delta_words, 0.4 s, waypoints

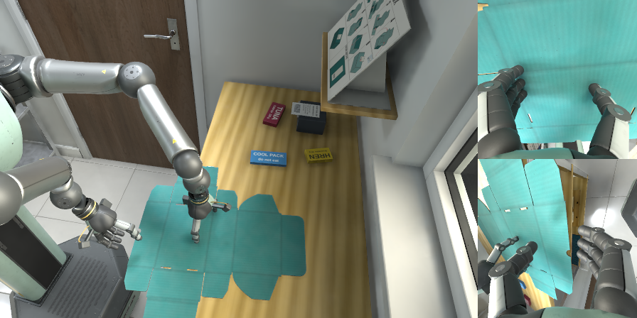R -329 950 494, 49 87 -8, -85 50 14, 66, tips 0 -42 145, 23 41 146, 0 41 146, -23 41 146. L -106 991 573, 0 100 1, -25 1 -97, 106, tips 0 62 145, 23 -61 147, 0 -61 147, -23 -60 147. Base. Camera 1810, 1 76 65, 100 -1 0

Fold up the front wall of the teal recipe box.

R right 14 down 33 near 16 ccw 4 tipright 2 open 1t500500500i500501500m500501500r500501500 L down 12 tipnear 1 cw 1 close 1t500500500i500500500m500500500r500504501 B500500500
